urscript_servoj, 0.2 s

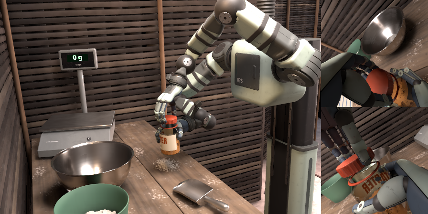R joints 46 32 68 124 -84 39 -82, 445 -17 140, 54 82 -16, 84 -55 1, 65, tips 13 0 105, 17 81 106, 3 74 106, -11 76 103. L joints 133 -14 63 104 72 -6 43, 447 -31 203, 0 1 -100, -93 -37 -1, 52, tips 10 -4 104, 18 -67 105, 4 -71 105, -11 -68 102. Torso joints 761. Camera 846 921 525, -36 -90 -26, -92 38 -5
servoj([0.8105, 0.5670, 1.1806, 2.1705, -1.4638, 0.6731, -1.4393]) # right
rq_move(48) # right
set_thumb([0.013, 0.000, 0.105]) # right
set_index([0.017, 0.081, 0.106]) # right
set_middle([0.003, 0.074, 0.106]) # right
set_ring([-0.011, 0.076, 0.103]) # right
servoj([2.3223, -0.2389, 1.0963, 1.8128, 1.2582, -0.1098, 0.7455]) # left
rq_move(90) # left
set_thumb([0.010, -0.004, 0.104]) # left
set_index([0.018, -0.067, 0.105]) # left
set_middle([0.004, -0.071, 0.105]) # left
set_ring([-0.011, -0.068, 0.102]) # left
set_torso([0.761])

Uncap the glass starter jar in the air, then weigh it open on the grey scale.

servoj([0.8032, 0.5646, 1.1806, 2.1678, -1.4714, 0.6560, -1.4457]) # right
rq_move(96) # right
set_thumb([0.011, 0.028, 0.105]) # right
set_index([0.017, 0.067, 0.108]) # right
set_middle([0.004, 0.057, 0.103]) # right
set_ring([-0.010, 0.069, 0.103]) # right
servoj([2.3293, -0.2401, 1.0985, 1.7991, 1.2630, -0.1278, 0.7381]) # left
rq_move(137) # left
set_thumb([0.013, -0.042, 0.095]) # left
set_index([0.017, -0.050, 0.102]) # left
set_middle([0.004, -0.061, 0.103]) # left
set_ring([-0.010, -0.063, 0.101]) # left
